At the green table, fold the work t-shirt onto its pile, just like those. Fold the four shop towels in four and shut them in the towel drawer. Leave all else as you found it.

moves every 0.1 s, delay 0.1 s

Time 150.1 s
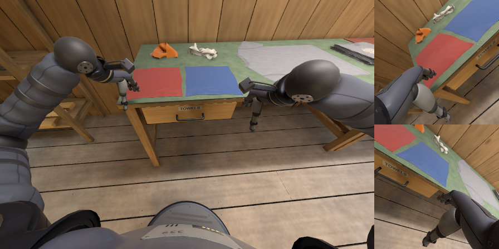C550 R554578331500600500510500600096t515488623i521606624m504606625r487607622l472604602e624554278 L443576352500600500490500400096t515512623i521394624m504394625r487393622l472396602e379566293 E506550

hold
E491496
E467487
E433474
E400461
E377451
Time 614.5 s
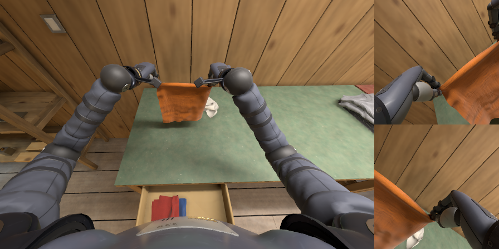C552 R525578373495588547492453588000t515543624i522550626m503549625r488547622l473549609e581601298 L464578372510590543480544412000t514458625i522449626m509449627r488453621l473451609e398591294 E500552

hold
hold
hold
hold
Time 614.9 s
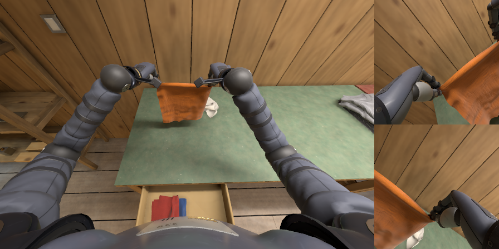C552 R525578373495588547492453588000t515543624i522550626m503549625r488547622l473549609e581601298 L464578372510590543480544413000t514458625i522449626m509449627r488453621l473451609e398592294 E500552

hold
hold
hold
hold
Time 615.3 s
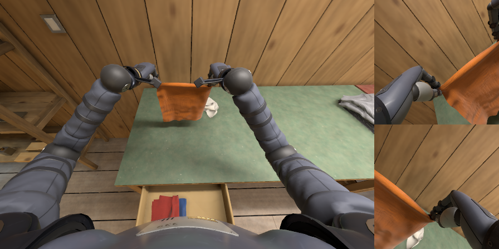C552 R525578373495588547492453588000t515543624i522550626m503549625r488547622l473549609e581601298 L464578372510590543480544413000t514458625i522449626m509449627r488453621l473451609e398592294 E500552

hold
hold
hold
hold
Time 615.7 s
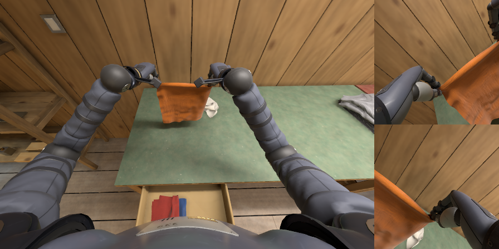C552 R525578373495588547492453588000t515543624i522550626m503549625r488547622l473549609e581601298 L464578372510590543480544413000t514458625i522449626m509449627r488453621l473451609e398592294 E500552

hold
hold
hold
hold
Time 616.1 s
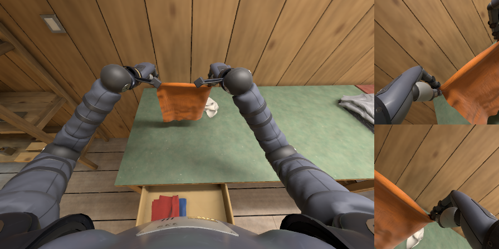C552 R525578373495588547492453588000t515543624i522550626m503549625r488547622l473549609e581601298 L464578372510590543480544413000t514458625i522449626m509449627r488453621l473451609e398592294 E500552

hold
hold
hold
hold
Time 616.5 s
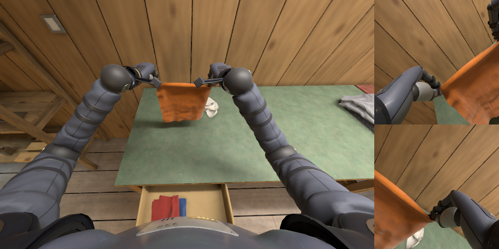C552 R525578373495588547492453588000t515543624i522550626m503549625r488547622l473549609e581601298 L464578372510590543480544413000t514458625i522449626m509449627r488453621l473451609e398592294 E500552

hold
R502501501 L498501500
R499504506500501499500 L496505505
R495508511500503499500 L493509510501500500500
R492516513500505500500 L491517513502500500500
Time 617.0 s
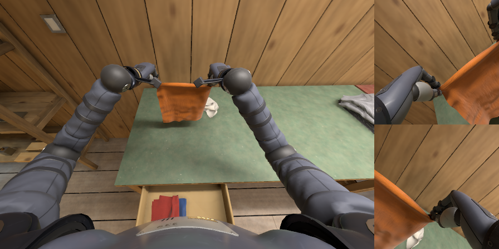C551 R524579375496588547493453588000t515543624i522550626m503549625r488547622l473549609e579601298 L464579373510590543480544413000t514458625i522449626m509449627r488453621l473451609e398592294 E500552

R492523512500506500500 L491524511503500499500
R495528503500506500500 L495529502
R499530492500506499500 L498531492501501500500
R502530485501506499500 L500531485500503500500
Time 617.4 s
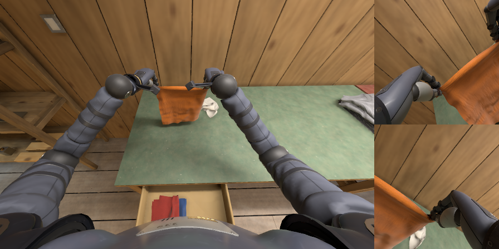C552 R521589377500588547500453588000t515543624i522551626m503549625r488547622l473549609e576606294 L461589376511588546480547414000t514458625i522450626m509449627r488453621l473451609e396597287 E500552

R502529482501506500500 L500529482500503500500
R501528481500506500500 L499528480500503500500
R501526479500506500500 L500527478499503500500
R501525477500506500500e502513481 L500526476499503500500
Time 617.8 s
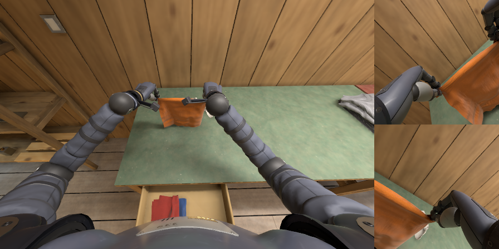C552 R522599371503588547506453588000t515543624i522551626m503549625r488547622l473549609e575612288 L461599370512588546476548415000t514458625i522450626m509449627r488453621l473451609e393601280 E500552

R501524475500506499500 L500524475500503500500
R502523475500507499500 L500523474500503500500e487503474
R501522475500507500500 L500523474500503499500e488502474
R501523475499507500500 L500524475499503500500e489502475
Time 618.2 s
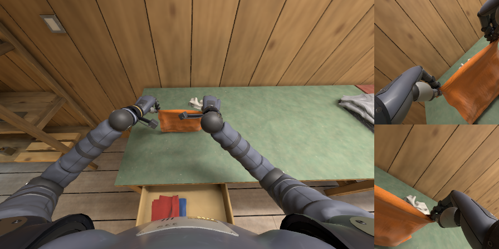C552 R522609361508588547514452587000t515543624i522551626m503549625r488547622l473549609e576618280 L461609360514588545472547416000t514458625i522450626m509449627r488453621l473451609e388604269 E500552

R501523475499507500500 L501524475499503500500
R501522476500507500500 L501523474500503500500
R501520477500506500500 L500521475500503500500
R500513485500504499500 L500514484
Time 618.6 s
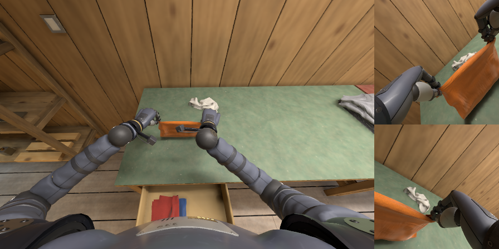C552 R522619351512588546523453585000t515543624i522551626m503549625r488547622l473549609e575623271 L462619350516588544469547418000t514458625i522450626m509449627r488453621l473451609e385605259 E500552

L500506493
hold
hold
hold
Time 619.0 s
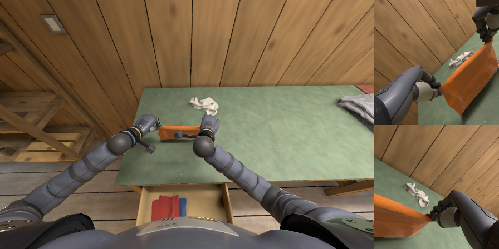C552 R522622347514588545526453584000t515543624i522551626m503549625r488547622l473549609e574624267 L462622346517588544467547418000t514458625i522450626m509449627r488453621l473451609e384605254 E500552

hold
hold
L500500500
R501500499 L500501499
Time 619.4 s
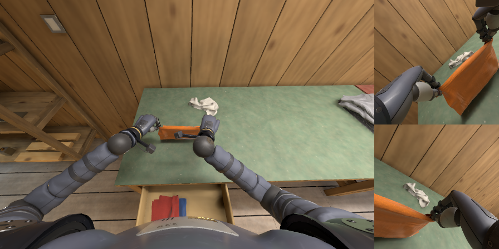C551 R522622347514588545526453584000t515543624i522551626m503549625r488547622l473549609e574624268 L462622346517588544467547418000t514458625i522450626m509449627r488453621l473451609e384605255 E500552

R501507491500502500500 L500508490500502499500
R501516481500505500500e500505486 L500516480500503499500
R500521475500506500500e499506482 L500521474500503500500
R500521475500506500500e499506480 L500522473500503500500
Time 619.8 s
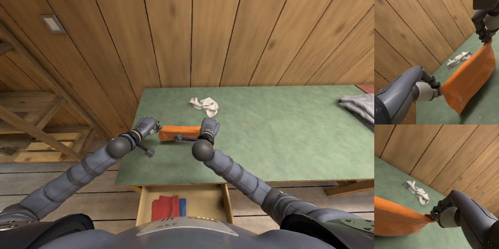C552 R522626343515588545529453583000t515543624i522551626m503549625r488547622l473549609e574625264 L462625342518588544466547419000t514458625i522450626m509449627r488453621l473451609e382605250 E500552

R501521475500506500500e498506479 L501522473499503500500
R501521475500506500500e498505479 L501522473499503500500
R500521475500506500500e499505480 L501521473500503500500
R500521475500505500500i496479490 L500521473500503500500
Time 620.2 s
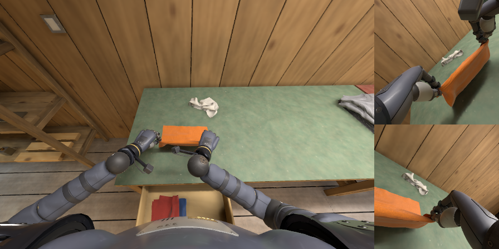C552 R523635332519588543536453580000t515543624i523551626m503549625r488547622l473549609e573628255 L462635331520588543462547420000t514458625i522450626m509449627r488453621l473451609e381605240 E500552

R501520474499505500500 L500520474
R501520473499505500500e496504473 L500520474500502500500
R501519474500505500500e493504467 L501520473500503500500
R501519473500505500500e494503469 L501519472
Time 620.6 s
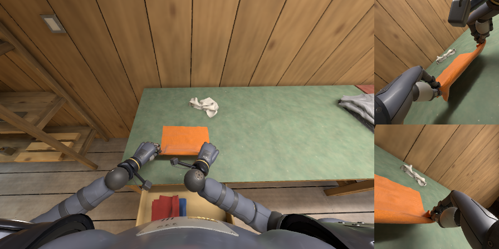C552 R523643321522588541542453578000t515543624i522551626m503548624r488547622l473549609e573630246 L462643320521588542460547422000t514458625i522450626m509449627r488453621l473451609e382604228 E500552

R501518473500504500500e496501472 L501518472500502500500
R501517473500504500500e494500468 L500517472500502500500
R501514474500503500500e495498470 L500514474500502500500
R501511476500502499500 L500510476
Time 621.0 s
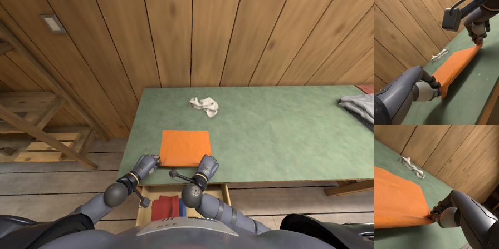C552 R523651310524588540547453575000t515543624i522551626m503548624r488547622l473549609e570630232 L463651308523588541457547423000t514458625i522450626m509449627r488453621l473451609e384603215 E500552

R501507481500502499500 L501507482499501500500
R501505487 L501505487
R500503493 L500502493500501500500
R500501498500500500500
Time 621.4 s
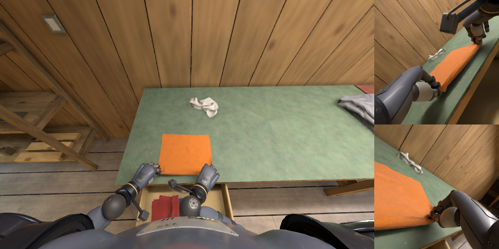C551 R523654302526588539549453574000t515543624i522551626m503548624r488547622l473549609e570629225 L463654300523588541456547423000t514458625i522450626m509449627r488453621l473451609e387602207 E500552

hold
hold
Rt504529485i497481492m501494497r499501500l499501500 Lt505466483i497519491m496512493r499499501l499499500
R501500500t502514493i498496498m501503499r499508500l498508501 Lt503483493i498506497m495499499r499492501l498492501
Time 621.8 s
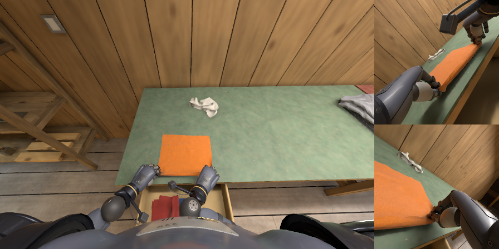C552 R523655301526588539549453574000t515543624i522551626m503548624r488547622l473549609e570629225 L463655299523588541456547424000t514458625i522450626m508449627r488453621l473451609e387601206 E500552

Rt501493499i499509500m500515501r500515501l499514501 Lt502506498i499490500m498489499r500487501l499486501
Rt501484500i500515500m500519501r500518500l500516500 Lt502517499i500485500m501485499r500484500l500484501
Rt500481501i500514499m500517501 Lt502519499i500483500m502487499r501490500l501489500
Rt500486501i500511499m500508500r500507499l501507499 Lt501515500i500489499m501491499r500492499l501494499
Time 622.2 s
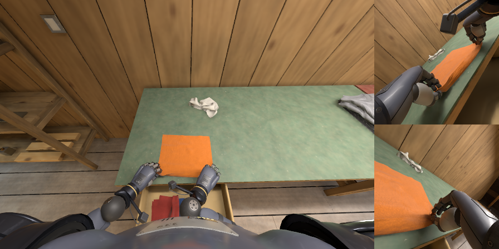C552 R524655301526588539549453574019t515530624i521564626m504566625r487565622l472565609e570629225 L463654299523588541456547424019t515469624i521436626m504436625r487437622l472435610e387601206 E500552

Rt500495500i500504499m500502500r500503500l501505500 Lt500505501i500496500m500496500r500495500l501495499
Lt500500501m500499500
R500499499t500501500i500499500 Li500501500r500498500
L500499499i500501500
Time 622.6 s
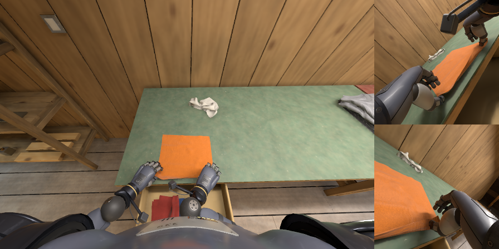C552 R524654301526588539549453574027t515525624i521568625m504568625r487568622l473570609e570629225 L463654299523588541456547424027t515474625i521432626m504432625r487432622l473430609e387601206 E500552

R500499499
R500499499 L500499499
R500499499 L500499499
R500499499 L500499499
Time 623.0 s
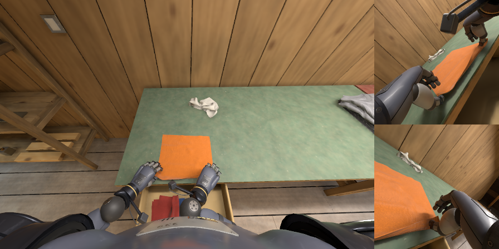C552 R524654300526588539549453574026t515526624i521567625m504568625r487568622l473570609e570629224 L463654299523588541456547424027t515474625i521433625m504432625r488432622l473430609e387601206 E500552

hold
hold
hold
R498495495499499500500e498499491 L497495495500499500500
R497489491499497501500e497497482 L492491490499498500500
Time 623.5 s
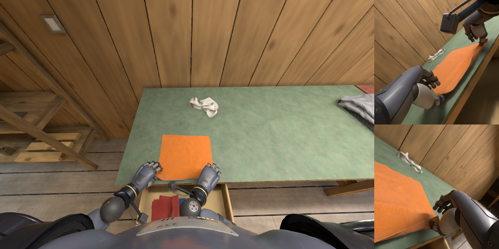C552 R524654300526588539548453574026t515526624i521567625m504568625r487568622l473570609e570629224 L463654298523588541456547424027t515474625i521433625m504432625r488432622l473430609e387601205 E500552

R499484491498493502500e506496485 L487486491497496501500
R503481496496489502500 L484483496496494503500
R509483504495487502500 L484483504495493503500
R514487510494486503500 L486486509494492503500
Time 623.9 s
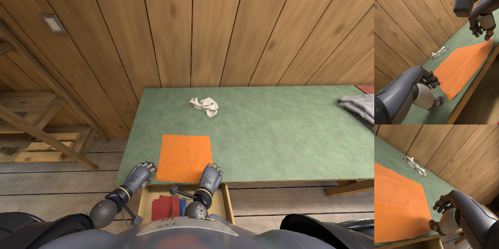C551 R524647298519591538540458581026t515526624i521567625m504568625r487568622l473570609e573628220 L457647296519590538460543419027t515474625i521433625m504432625r488432622l473430609e384595203 E500552

R516490512493486503500 L489489511493492503500
R516491512493486503500 L490491511493492503500
R517492513494486502500 L491492512494493503500
R518493514494486501500 L491492514494494502500
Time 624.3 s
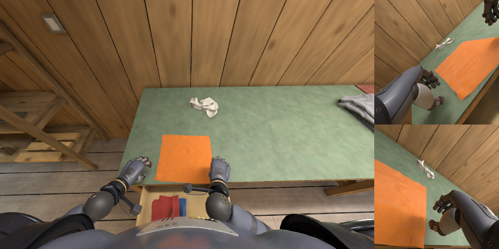C552 R530643302508595531524468592026t515526624i521567625m504568625r487568622l473570609e586624223 L452643300511594531469533411027t515474625i521433625m504432625r488432622l473430609e379593209 E500552

R518494516494486501500 L492493515494494502500e493503526
R519495517493486501500 L492494517494494502500e495505526
R520495519493486500500 L493495519493495502500e499509525
R521496520494486500500 L494495519493495502500e502511525
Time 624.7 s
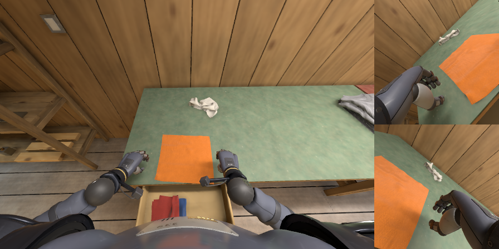C552 R538640310501598522502478598026t515526624i521567625m504568625r487568622l473570609e606614234 L447640307505597522476522405027t515474625i521433625m504432625r488432622l473430609e377596222 E500552

R520497519494488500500 L496496518495496501500e503510523
R518498517495490500500 L497498517496496501500
R513499514496492500500 L497499513496497501500
R509499510498494500500 L498499509
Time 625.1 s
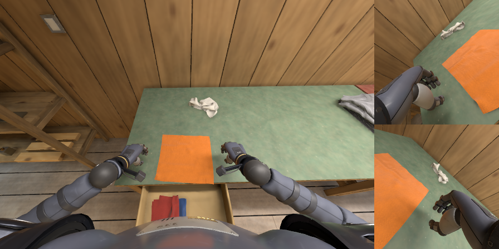C552 R545639316499599516488484598026t515526624i521567625m504568625r487568622l473570609e616604240 L446639313503599516481516403027t515474625i521433625m504432625r488432622l473430609e378600229 E500552

R505500504499497500500 L499499505
L500500502500500500500
L500500500
R500500500
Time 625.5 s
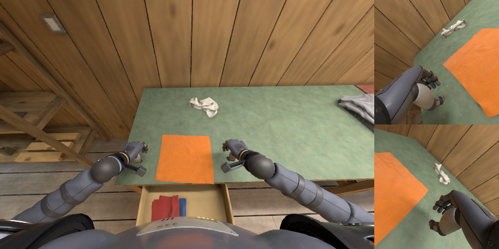C552 R547639318498599514484486598026t515526624i521567625m504568625r487568622l473570609e620600242 L446639315503599514482514403027t515474625i521433625m504432625r488432622l473430609e378601232 E500552

R499500501t500495500i500505500m500505500r500506500l500505500 L501500500t500504500i500496500m500496500r500496500l500496500
R496501502499501500500t500493500i500507500m500506500r500507500l500507500 L504501503499499500500t500507500i500493500m500493500r500493500l500493500
R491502503498502500500 L509502506498499500500
R486503505497502500500 L514503510497498501500
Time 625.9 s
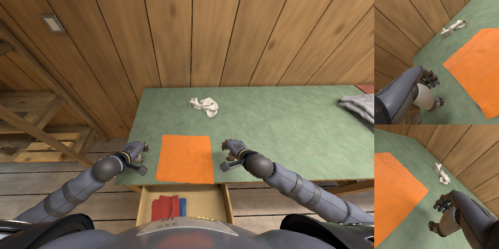C551 R546640318498599513485487598036t515521624i521572625m504573625r487573622l473575610e619601243 L447640316502599513482513402036t515478625i521428626m504428625r488427622l473425609e379602233 E500552

R482505507497503500500 L518505512497498501500
R481508508497503499500e477520516 L520507513497498501500
R481509507496503499500 L519509513496499500500
R482510507496503500500 L519510512496499500500
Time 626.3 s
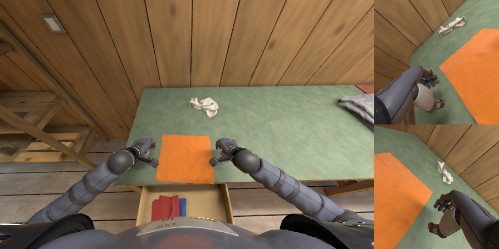C552 R538643321500600508489492599040t515519624i521574625m504574625r487575622l473577609e608611250 L455643321501600508485508401040t515481625i521426626m504425625r488425622l473423609e391614242 E500552

R482511507497503500500 L518511511497498500500
R483512506497502500500 L518513510497498501500
R484513506497502500500 L517514510497498501500
R485516506497501500500 L516515509497499500500
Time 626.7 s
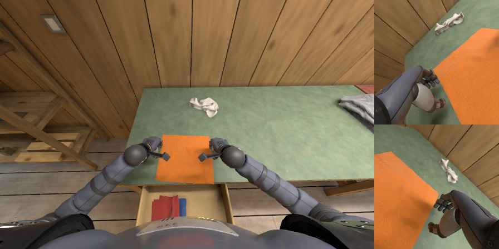C552 R530648324500600503493497600040t515519624i521574625m504574625r487575622l473577609e599617254 L463648326500600503487503401040t515481625i521426626m504425625r488425622l473423609e401620249 E500552

R487518505497501500500 L513517508497499500500
R492518503 L507518505
R497517502 L503518502
R500514500 L501514500
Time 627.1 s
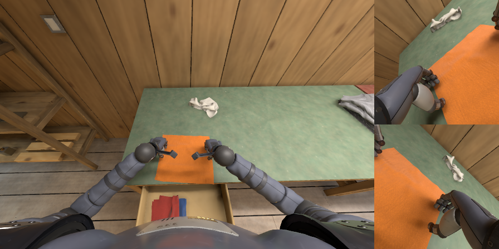C552 R527656325500600500494500600040t515519624i521574625m504574625r487575622l473577609e594620255 L467656328500600500488500401040t515481625i521426626m504425625r488425622l473423609e405622250 E500552

R500509500 L500509500
R500505500 L500505500
hold
Rm501501500
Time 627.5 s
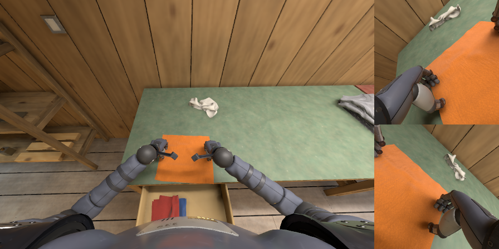C551 R527658326500600500494500600040t515519624i521574625m504574625r487575622l473577609e594620254 L467658329500600500488500401040t515481625i521426625m504426625r488425622l473423609e405622249 E500552

Rm501501501
Rt500504501i500497501m500497501r500495500l500497500 Lt500494500i500504500m500504500r500504500l500504500
Ri500496500m500496500l500496500 Li500505500m500505500r500505500l500505500
Rt500505500i500495500m500495500r500494500 Lt500494500i500505500r500505500
Rt500506500i500494500m500495500r500494500l500496500 Lt500494500i500505500m500505500r500505500l500505500
Rt500506499m500495500r500494500l500496500 Lt500494500i500505500m500505500r500505500l500505500
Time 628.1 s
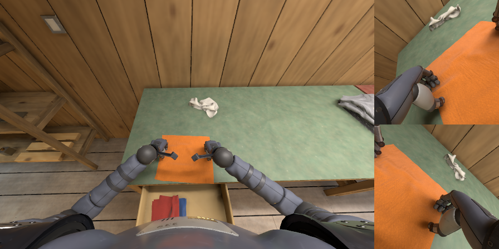C551 R527658326500600500494500600035t515521625i521571625m504570625r487570622l473573609e594620254 L467658329500600500488500401032t515477625i521430625m504430625r488430622l473428609e406622250 E500552

Rt500506500i500495500m500495500r500494500l500496500 Li500506500r500505500l500505500
Rt500506500i500494500m500495500r500494500l499495500 Lt501494500i500506500m500505500r500505500l500505500
Ri500494500m500495500r500494500l499495500 Lt501494500i500506500m500505501r500505500l500505500
Rt500506500i500494500m500495500r500494500l500495500 Lt501494499i500506499m500505500r500505500l500505500
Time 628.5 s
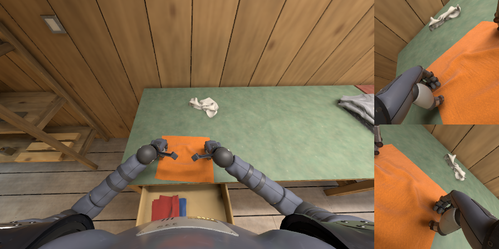C551 R527658326500600500494500600024t515525625i521564626m504564625r487562622l473569609e594620254 L467658328500600500488500401022t514473625i521436626m504435625r488436622l473433609e406622250 E500552

Rt500507500i500494500m500495500r500494500l500494500 Lt500493500i500506500m500505500r500505500l500505500
Ri500494500m500495500r500494500l500494500 Lt500494500i500506500m500506500r500505500l500505500
Rt501508499i500494500m500495500r500494500l500494500 Lt500495500r500505500l500505500
Rt501508499i500493499m500495500r500494500l500494500 Lt500493500i500506500m500505500r500505500l500505500
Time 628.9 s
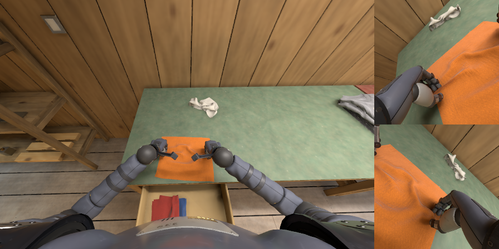C551 R527658326500600500494500600013t514530625i521557626m504558625r487555622l472561610e594620254 L467658329500600500488500401010t515467625i521443626m504441626r488442622l472440609e406622250 E500552

Rt500508499i500493499m500495500r500494499l500494500 Lt500492499i500506499m500506499r500505500l500505500
Rt500506500i500494499m500495500l500494500 L499503500t501496499i500507499m500506499r500505500l500505500
Rt500501500i500494499m500494500l500494500 Li500507498m500506499r500505500l500505500
Rt500501499m500494499l500495500 Lm500506499r500505500l500505500
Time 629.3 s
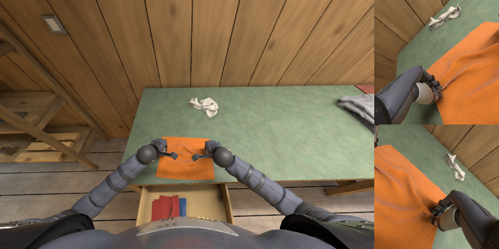C551 R527658326499600500494500600003t515534625i521552626m504553626r487548621l472554610e594620254 L467658329500600500488500401003t514465626i521447626m504446626r487448622l472446609e406622250 E500552

Rt501510497i499494498m500498499 Li500502499m500506499
Rt502524492i498489496m500496497 Lt501488497i499505499m500502499
Rt504536485i498484492m501493495 Lt502475492i498511496m501505497
Rt504539482i498481491m501492495 Lt504464484i498518492m501508495
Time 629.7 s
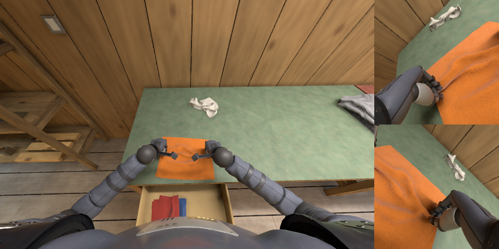C551 R527658326499600500494500600000t515535625i521550626m504549625r487547621l472549610e594620254 L467658329500600500488500401002t515466626i521449626m504449626r487453622l472451609e405622250 E500552

Lt504462481i498520490m501510494
Li499520491
Rt505534483
hold
